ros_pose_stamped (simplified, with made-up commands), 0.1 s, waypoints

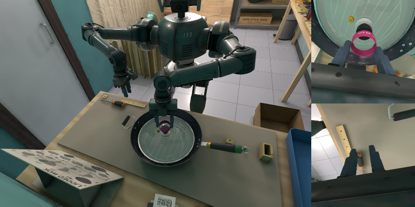R 410 -179 186, 0 0 -100, 100 1 0, 26. L 539 82 175, 20 6 -98, -26 96 1, 51. Base. Camera 951 280 748, -63 -35 -69, -39 91 -10
right_pose: {position: {x: 0.4103, y: -0.1787, z: 0.1859}, orientation: {x: 0.702, y: 0.712, z: 0.002, w: 0.000}}
right_gripper: {position: 0.0258}
left_pose: {position: {x: 0.5387, y: 0.0825, z: 0.1752}, orientation: {x: -0.132, y: 0.986, z: 0.019, w: 0.102}}
left_gripper: {position: 0.0511}
base: {forward: 0.0000, left: 0.0000, turn_left: 0.000}

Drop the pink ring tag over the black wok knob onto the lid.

right_pose: {position: {x: 0.4105, y: -0.1784, z: 0.1852}, orientation: {x: 0.702, y: 0.712, z: 0.002, w: -0.001}}
left_pose: {position: {x: 0.5381, y: 0.0829, z: 0.1711}, orientation: {x: -0.136, y: 0.985, z: 0.020, w: 0.100}}
left_gripper: {position: 0.0509}
base: {forward: -0.0001, left: -0.0001, turn_left: 0.000}
